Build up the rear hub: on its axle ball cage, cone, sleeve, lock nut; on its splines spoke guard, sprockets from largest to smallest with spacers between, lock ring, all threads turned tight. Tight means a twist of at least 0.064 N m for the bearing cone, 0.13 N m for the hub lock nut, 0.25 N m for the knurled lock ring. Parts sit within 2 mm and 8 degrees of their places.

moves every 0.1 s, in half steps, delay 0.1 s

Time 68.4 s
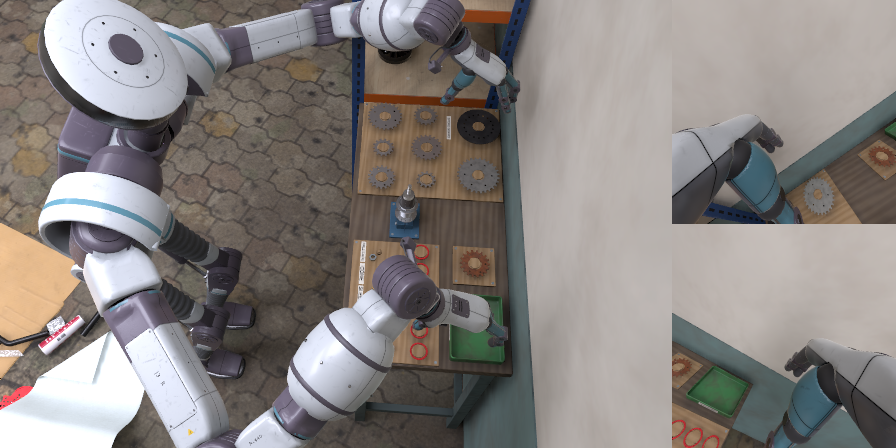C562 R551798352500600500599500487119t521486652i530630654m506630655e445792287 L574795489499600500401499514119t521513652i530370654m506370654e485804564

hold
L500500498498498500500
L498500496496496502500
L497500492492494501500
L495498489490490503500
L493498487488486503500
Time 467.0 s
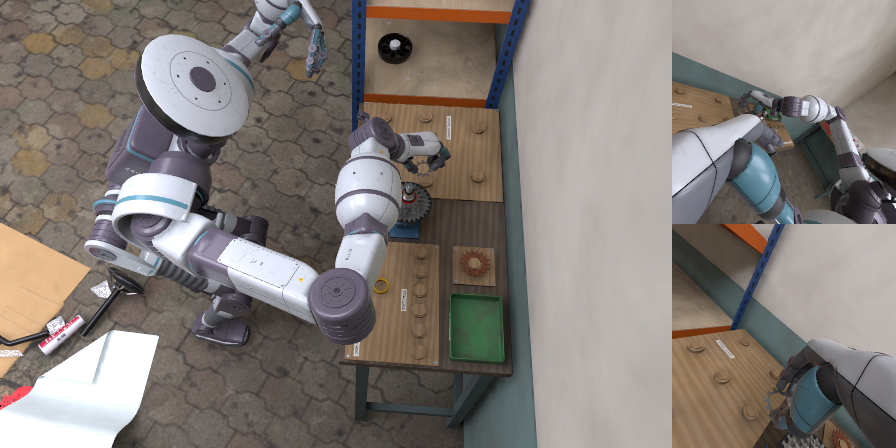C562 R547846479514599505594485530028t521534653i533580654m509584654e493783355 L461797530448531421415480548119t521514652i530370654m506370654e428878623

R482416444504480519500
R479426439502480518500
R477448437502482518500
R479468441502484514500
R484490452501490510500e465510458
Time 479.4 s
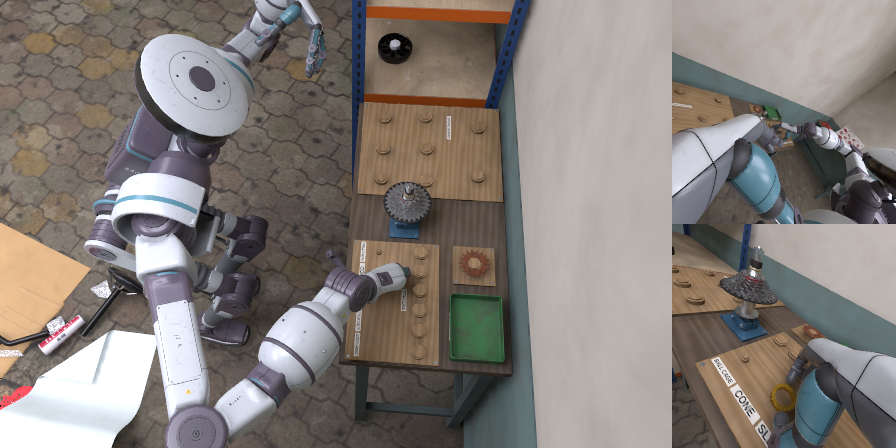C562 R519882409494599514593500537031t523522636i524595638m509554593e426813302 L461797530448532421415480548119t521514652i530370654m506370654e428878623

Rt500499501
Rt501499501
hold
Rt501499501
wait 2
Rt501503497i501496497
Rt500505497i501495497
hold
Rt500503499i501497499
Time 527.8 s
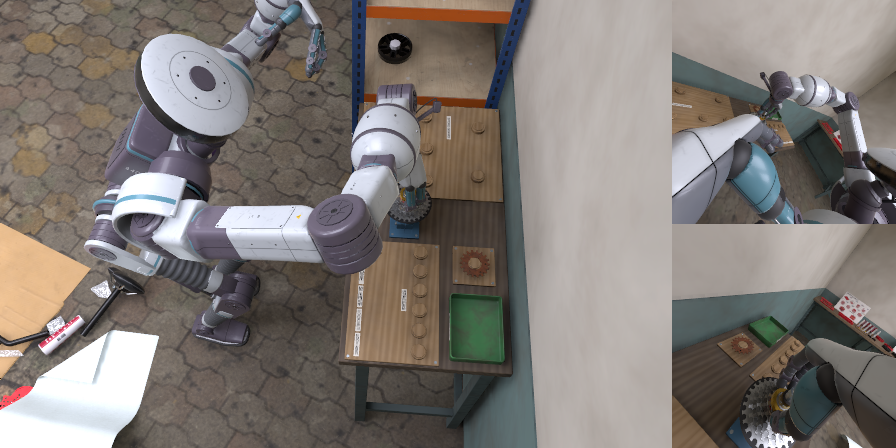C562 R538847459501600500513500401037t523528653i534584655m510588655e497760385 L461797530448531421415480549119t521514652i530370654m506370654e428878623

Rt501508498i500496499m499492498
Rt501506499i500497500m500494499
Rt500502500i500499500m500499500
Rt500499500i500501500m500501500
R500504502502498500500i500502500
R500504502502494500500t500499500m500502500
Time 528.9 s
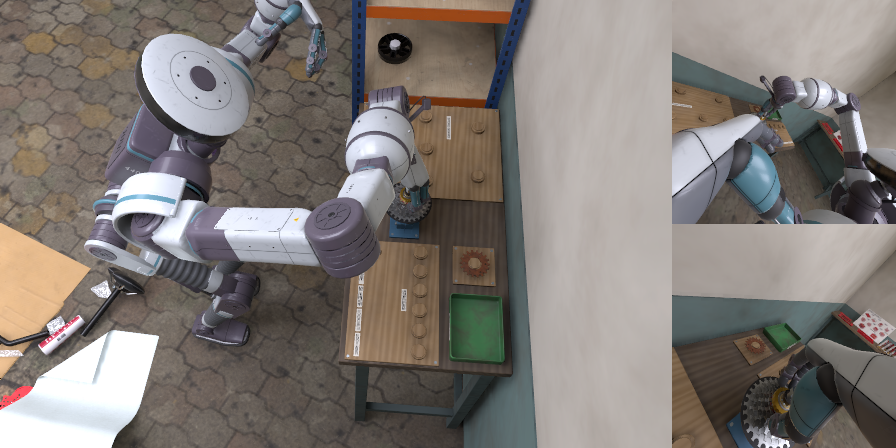C562 R538848459500600500543500410050t523522653i533591655m509593655e496760382 L461797530448531421415480548119t521514652i530370654m506370654e428878623

R498498500502396500500t499501500i501500500e470538392
R500498498502396498500t499503500m500498500
R502500496502396498500
R500500500502396498500
R500500500504398500500e448554397
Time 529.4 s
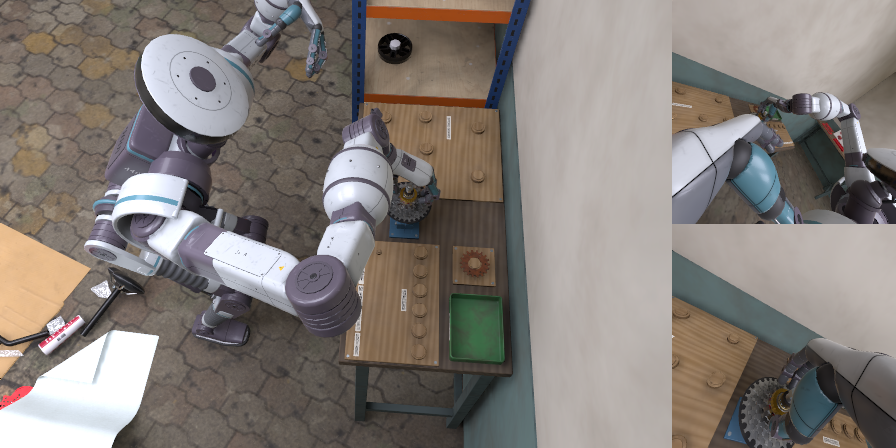C562 R538848459499600499598500483050t522522653i534593655m509593655e487767357 L461797530448531421415480548119t521514652i530370654m506370654e428878623

R500500498504406500500
R500498498504412498500e458544431
R502498498504420498500
R502500498504426500500
R502502500504430500500e491538477
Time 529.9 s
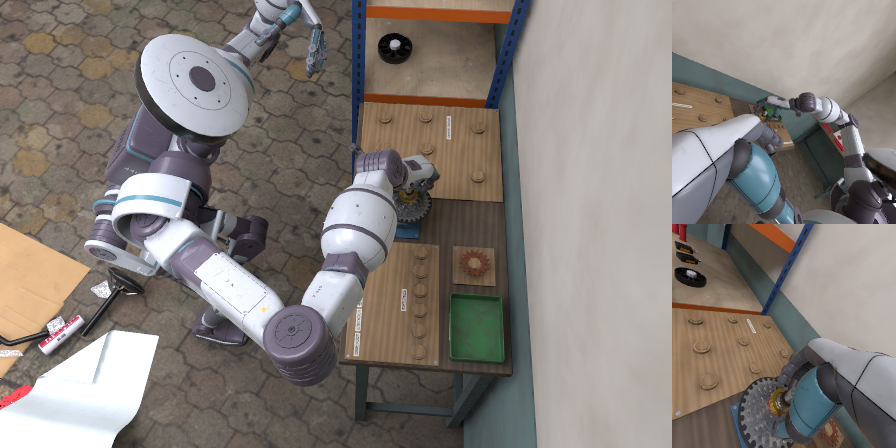C562 R537848460500600499580501560050t522523653i534593655m509593655e477779337 L461797530448531421415480548119t521514652i530370654m506370654e428878623

R502500500502430500500
R502498498502432500500
R502502498502432502500
R502502500502428502500
R500502500500422502500e541556529
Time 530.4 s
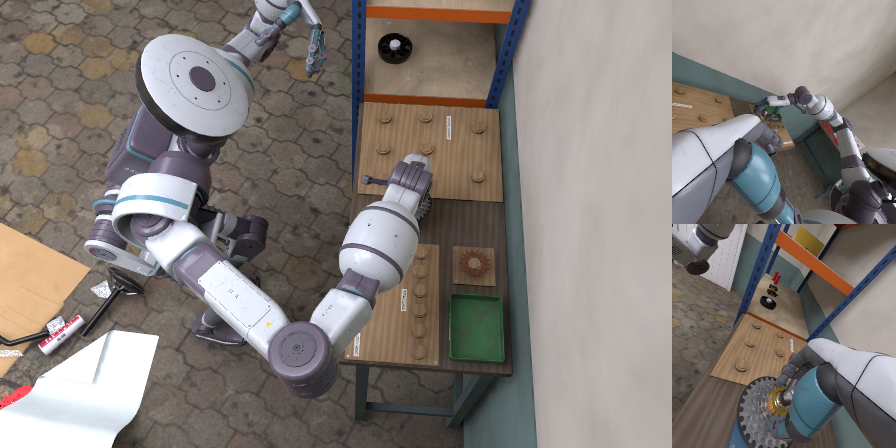C562 R537848460501600500529500596050t522523653i534593655m509593655e478790334 L461797530448532421415480548119t521514652i530370654m506370654e428878623

R500500500500416502500
R500500502500406502500e558546557
R500502502500408502500
R500500502498442504500
R500500502498480504500
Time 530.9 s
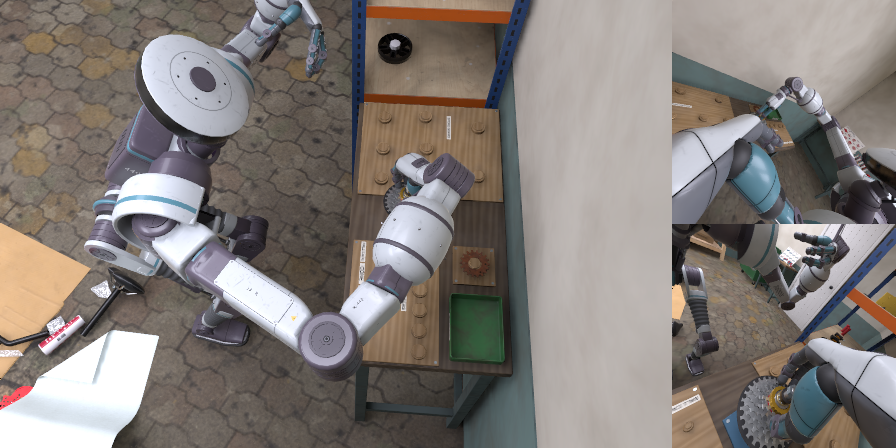C562 R537848460501600501452500588050t522523653i534593655m509593655e491805346 L461797530448531421415480548119t521514652i530370654m506370654e428878623

hold
hold
hold
Ri500498500
Rt500504500i500495500m500496500
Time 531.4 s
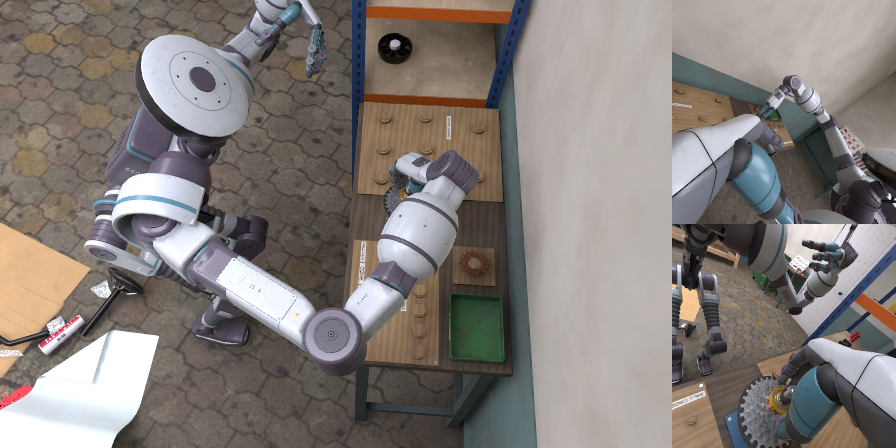C562 R537848460500600500451500587050t522523653i534593655m509593655e492805347 L461797530448531421415480548119t521514652i530370654m506370654e428878623

Rt500505500i500494500m500495500
Rt500505500i500494500m500495500
Rt500499500i500497500m500495500
R500500500i500499500m500495500
Rm500495500
Rt500506499i500496499m500500499
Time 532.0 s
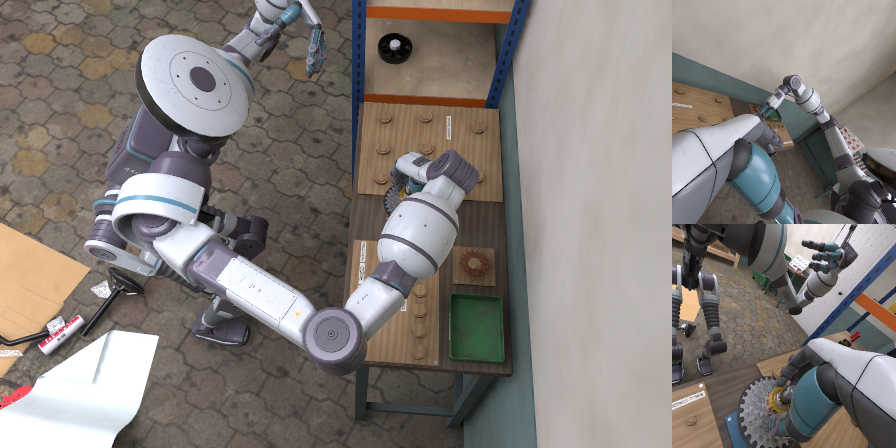C562 R537847460500600500451500587042t521524654i534588655m509586655e492805347 L461797530448531421415480548119t521514652i530370654m506370654e428878623

Rt500510499i499495499m500500499
R502502500500526500500t500509499e482482480
R502502500500568500500m500498499
R500502498500590498500i500496499
R498502498502590498500t502507499i500496499m500497500e444454445
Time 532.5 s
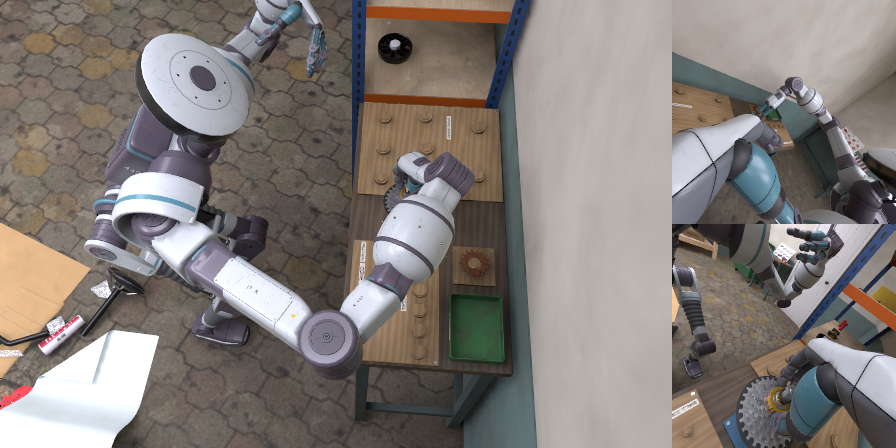C562 R538847460499600499472501596038t520527653i534585655m509585654e488801343 L461797530448531421415480548119t521514652i530370654m506370654e428878623

R498502500502582498500t504508499i499495499
R500502502502576498500t505509498m500496499
R500502502502572498500t505511499m500496499e467438486
R498502502502570498500t506513498i499495499
R498502502500570498500e486452502
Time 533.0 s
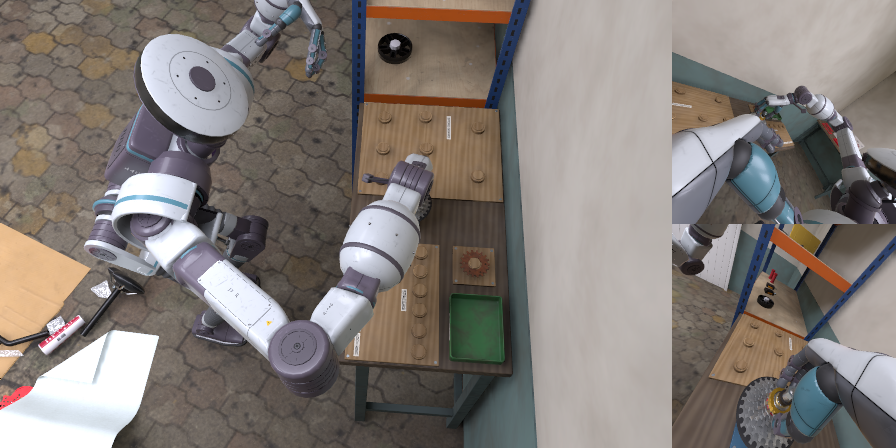C562 R538847459499600500544501590037t519526653i533583654m509584654e477787334 L461797530448531421415480548119t521514652i530370654m506370654e428878623

R498502502500570500500e505498507
R500502502500570500500e521536507
R500504502500576500500m500495498e540554523
R500504502498586498500e547524542
R500504504498596500500
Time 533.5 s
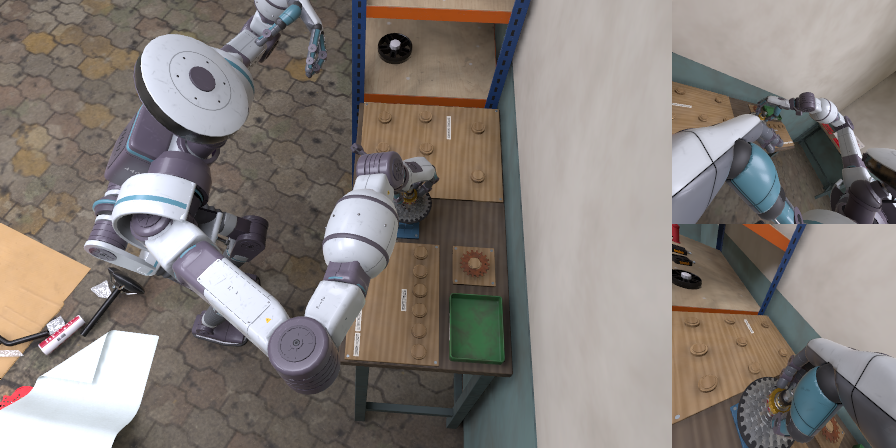C562 R538847459499600501589501545037t519527653i533583654m509585654e479789336 L461797530448532421415480548119t521514652i530370654m506370654e428878623

R500504504498602500500
R502504504496606500500t507513498m499494498e566462604
R502504504496608502500e561448614
R502504504496610502500e546420622
R500504502496610502500e532414621
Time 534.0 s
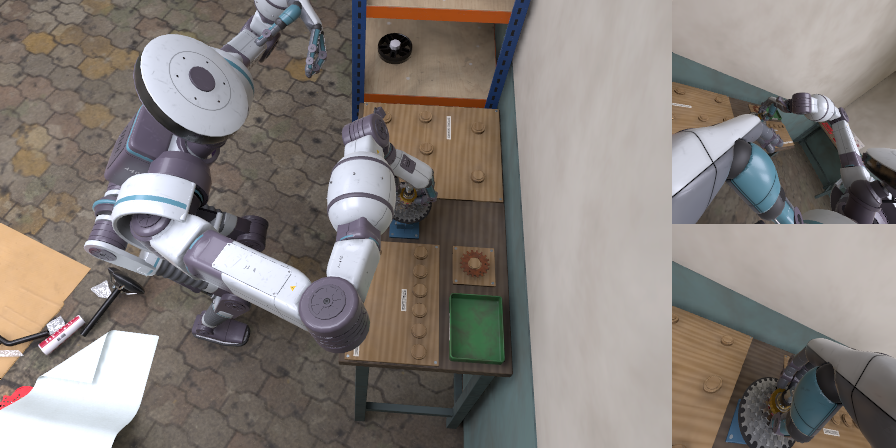C562 R538847459500600502590501456037t521527653i533583654m509585654e493782356 L461797530448532421415480548119t521514652i530370654m506370654e428878623

R498504502496608502500t504510498i500499500m500495499e520414619
R498506502498608502500e509420610
R498504502498590502500t503506499i500500501m499495499e499430593
R500504502498548504500
hold
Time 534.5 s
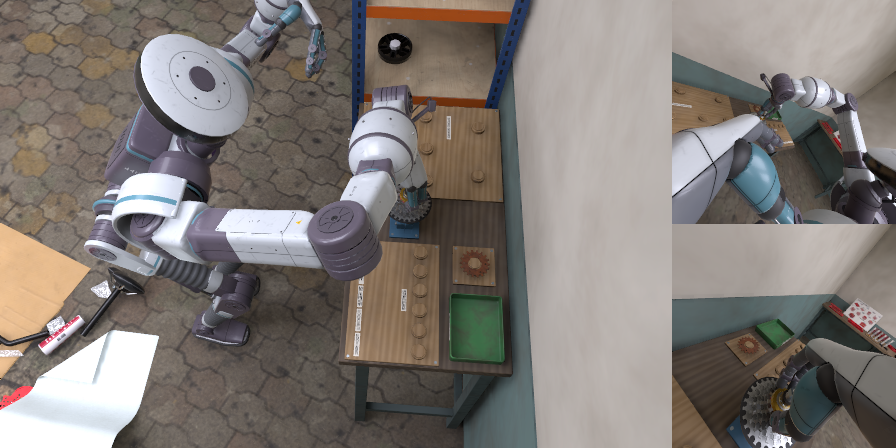C562 R538847459501600500514500401037t523528653i534584655m509588654e497759385 L461797530448531421415480549119t521514652i530370654m506370654e428878623

Rt501506499i500497499m500492498
R498506500500502500500t500507499m500492498
Rt500509499i500497499m500492498
Rt500510498m500492498
Rt500505499i499498500m500495499
